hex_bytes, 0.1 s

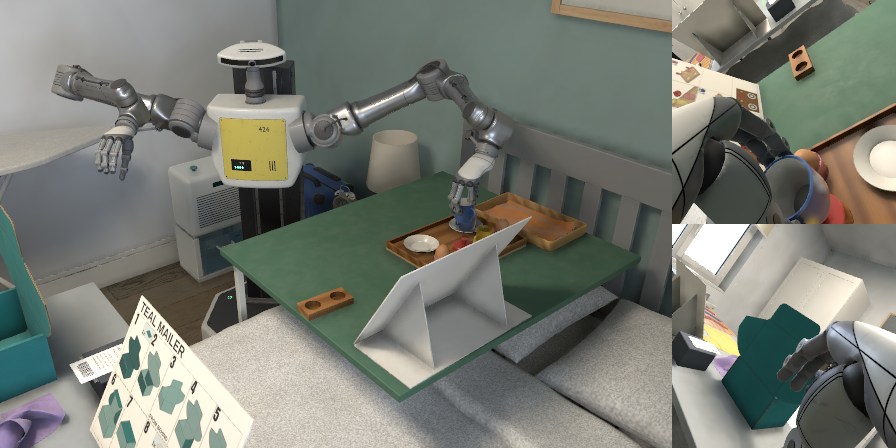R -615 716 1677, -6 81 -58, -10 -58 -81, 69, tips 12 8 134, 25 94 136, 7 93 135, -11 94 131. L 345 807 1628, 1 100 -1, 70 0 71, 50, tips 13 -14 134, 26 -81 136, 7 -80 136, -11 -46 60. Base. Camera 978, -1 47 88, 100 1 0

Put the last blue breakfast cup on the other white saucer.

80080080080080080054F8008008008008008008008008008008008008597E180381B8058DAA87800800800800800800800800800800800800800800800
